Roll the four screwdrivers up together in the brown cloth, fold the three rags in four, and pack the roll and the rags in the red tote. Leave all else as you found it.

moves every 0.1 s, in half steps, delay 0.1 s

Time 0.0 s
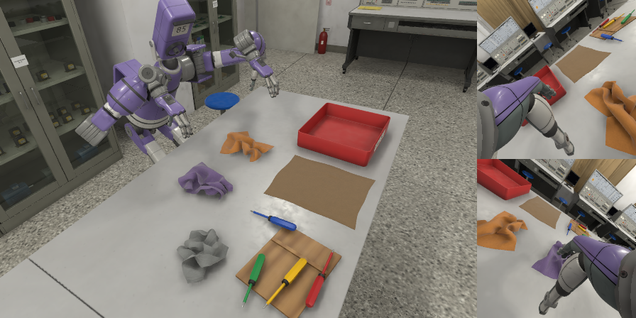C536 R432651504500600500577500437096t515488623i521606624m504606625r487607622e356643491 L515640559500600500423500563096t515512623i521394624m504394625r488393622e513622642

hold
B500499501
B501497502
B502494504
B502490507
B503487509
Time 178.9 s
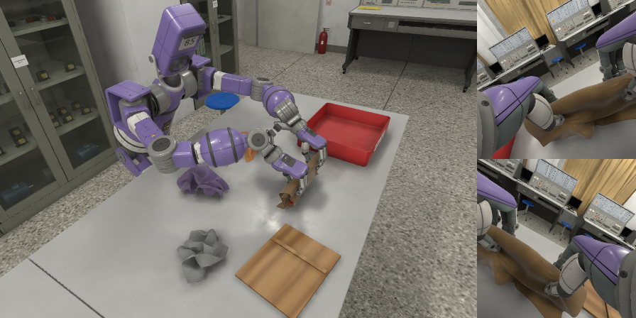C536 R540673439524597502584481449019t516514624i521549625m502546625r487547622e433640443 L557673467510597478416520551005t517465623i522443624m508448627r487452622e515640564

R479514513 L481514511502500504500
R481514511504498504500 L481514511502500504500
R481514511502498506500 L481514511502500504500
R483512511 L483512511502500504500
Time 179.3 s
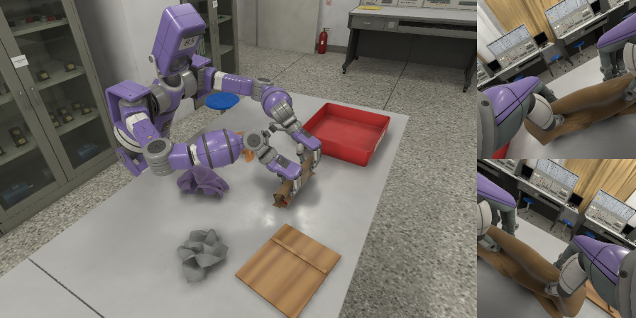C536 R535676442522598504584483449019t516514624i521550625m502546625r487547622e430641441 L553676470507598479416517551005t517465623i522443624m508448627r487452622e516642567

R486512509502500504500 L486510509504500504500
R490506505 L490506505
hold
hold
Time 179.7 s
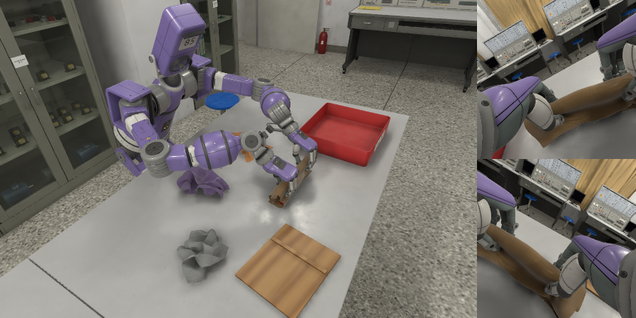C536 R532678443519598505585486448019t516514624i521550625m502546625r487547622e428642441 L550678472505598481416514552005t517465623i522443624m508448627r487452622e516643569

hold
R498508502t501527495i499488495m502498498r500505501 L498504500500500502500t500482494i499506499m497510495r499496501
R494516504502500502500t500508501i501513503m500516503r498521504 L496510502502500504500t498505502i500487504m497490501r498477504
R492520506504500504500t499488502i502539503m500543503r499545502 L494512504t498532503i500465503m498463501r498459503
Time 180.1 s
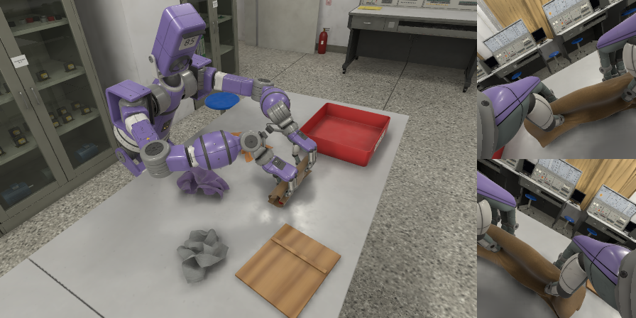C536 R532679444519598505585487448019t516516624i522551626m503548626r487550623e428642441 L549679472504598481415513552005t516465623i521441625m506448628r487449622e516643569

R494518506504500504500t499476500i499544499m500548499r500542500 L496510504504500504500t499542501i499466501m499452498r500455499
R494518504502500504500t500475499i498532498m502535497 L496508504504500504500t500536498i499471497m499462496r502470497
R496516502502500504500t500486498i498518497m502517497r502512497 L496506502502500504500t500517497m500482496r502486497
R498512500502500504500t500495499m501506499r501508497 L496504502502500504500t500505499i500493499m500496499r501495498
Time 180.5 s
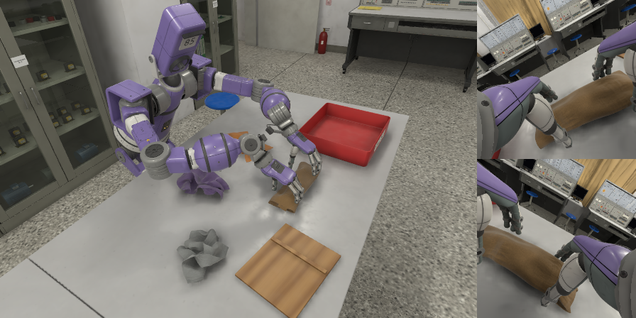C536 R530683445515599507585491448090t515493625i521598627m504599626r487596624e428644441 L548681473501599483415509552092t515507625i521401626m504399626r487401623e516644569

R498508500502500504500 L498502502504500504500
R500504502502500504500 L500502500504500504500
R500502502504500504500 L500504498502500504500
R500502500 L500506500
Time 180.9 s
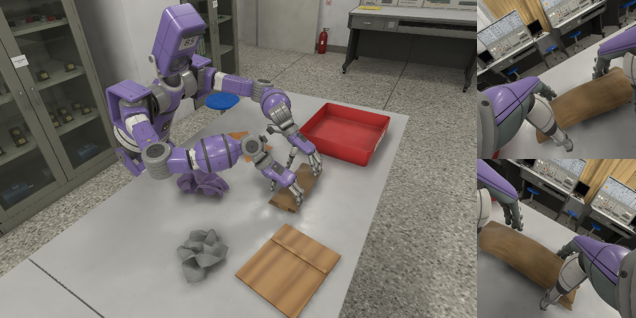C536 R530684445513599508585493448093t515493624i521599626m504601626r487601621e428644441 L548681473498599485415506552094t515508624i521399626m504399626r487399622e516643568

hold
R500500500500500502500 L500504500502500502500
R500500500502500504500i500502499 L500506500
L500506498502500502500
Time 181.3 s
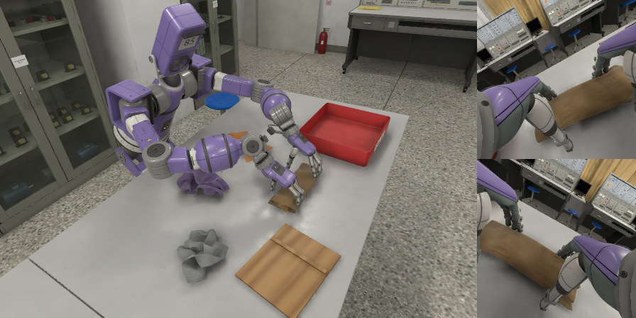C536 R530684445511599510585496448093t515492624i521600626m504601626r487602621e429644442 L548682473497599486415504552094t515508624i521399626m504398626r487399622e516644567

Ri500502499 Lm500501500
Ri500503498 L500502500m500501499
Ri500504497
Ri500505497
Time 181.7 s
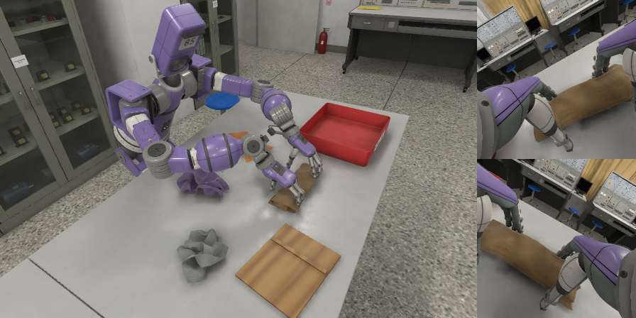C536 R530684445510599510585496448093t515492624i521600626m504601626r487602621e429644442 L548683473496599487415504552094t515508624i521399626m504399625r487399622e516644567

Ri500504497
Ri500501500 Lm500500501
R500498500 L500498500
R500496500i500498502 L500496500
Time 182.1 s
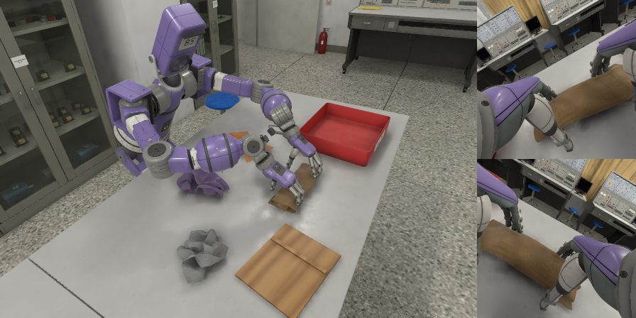C536 R530684445510599510585496448095t515493624i521603624m504601626r487602621e429644442 L548683473496599487415504552094t515508624i521399626m504399625r487399622e516644567

R500492500 L500494500
R500486500 L500490500
R500480500 L500486500
R500474500e502482498 L500480500e502484500
